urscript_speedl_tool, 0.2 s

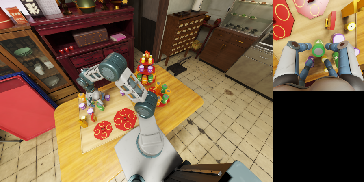R -324 672 421, 0 100 0, -78 0 62, 65, tips 0 -42 158, 42 0 157, 0 42 158, -42 0 158. Base. Camera 1545, 0 78 63, 100 0 0

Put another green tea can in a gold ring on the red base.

speedl(in_tool([-0.002, -0.003, 0.047, 0.00, 0.00, 0.00]), a=5)
rq_move(151)
set_thumb([0.000, 0.000, 0.000])
set_index([0.000, 0.000, 0.000])
set_middle([0.000, 0.000, 0.000])
set_ring([0.000, 0.000, 0.000])
set_base([0.000, 0.000, 0.00])
